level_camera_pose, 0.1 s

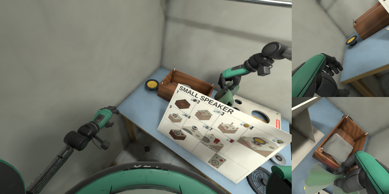R 411 420 381, 22 96 -17, -78 27 57, 2, tips 13 32 126, 26 46 124, 6 51 125, -10 43 56, -22 42 51. L -177 542 279, 15 91 39, -35 42 -84, 46, tips 15 -17 124, 21 -77 125, 4 -77 125, -13 -77 121, -27 -79 109. Base. Head 0 50. Camera 627, -1 79 62, 100 1 0
R603605345522596483422527557002t500500500i500500500m500500500r500500500l500500500 L456635320515591539465542416046t500500500i500500500m500500500r500500500l500500500 B500500500 E500500

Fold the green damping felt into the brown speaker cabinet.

R599606348524595482423530556000t506535486i493488494m498486492 Li500499501m501500500
